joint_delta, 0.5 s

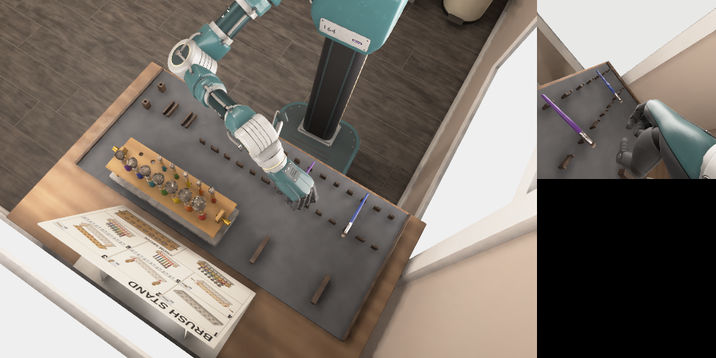R joints 55 25 -58 103 72 -67 -33, 498 99 105, 22 12 -97, -6 99 11, 8, tips 17 31 106, 18 63 107, 7 44 74, -10 40 66, -21 39 59. Torso joints 657. Base. Camera 857 161 1083, -36 -14 -92, -48 88 6

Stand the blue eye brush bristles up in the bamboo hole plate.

R553296449248573466582500t500500500i500500500m500500500r500500500l500500500 B500500500
